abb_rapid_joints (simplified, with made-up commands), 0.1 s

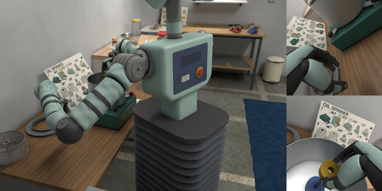R joints 55 13 -41 108 65 -122 114, 462 59 1011, -3 30 -95, 100 0 -3, 21, tips 13 15 105, 12 61 105, 5 38 52. L joints -3 59 8 113 103 -81 -9, 379 377 910, 0 0 -100, -71 71 0, 33, tips 12 -17 105, 20 -62 105, 5 -62 105. Torso joints 286. Base. Camera -625 789 1501, 66 -62 -43, -69 -73 -1
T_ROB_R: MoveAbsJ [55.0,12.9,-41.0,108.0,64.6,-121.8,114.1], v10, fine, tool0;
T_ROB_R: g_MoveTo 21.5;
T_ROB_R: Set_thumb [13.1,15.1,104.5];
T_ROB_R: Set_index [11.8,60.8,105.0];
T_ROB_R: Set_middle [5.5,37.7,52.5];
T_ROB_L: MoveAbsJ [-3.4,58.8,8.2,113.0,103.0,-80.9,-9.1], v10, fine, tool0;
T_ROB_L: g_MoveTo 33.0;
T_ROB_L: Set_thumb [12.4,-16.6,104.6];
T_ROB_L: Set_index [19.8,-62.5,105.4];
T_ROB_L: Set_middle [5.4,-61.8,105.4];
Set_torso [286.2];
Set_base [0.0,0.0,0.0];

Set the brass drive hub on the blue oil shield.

T_ROB_R: MoveAbsJ [54.5,12.7,-42.3,107.0,63.2,-120.9,113.4], v60, fine, tool0;
T_ROB_R: g_MoveTo 6.5;
T_ROB_R: Set_thumb [13.6,33.0,100.6];
T_ROB_R: Set_index [15.3,43.1,100.5];
T_ROB_R: Set_middle [5.4,37.7,53.3];
T_ROB_L: Set_thumb [12.3,-16.1,104.6];
T_ROB_L: Set_middle [5.4,-61.8,105.5];
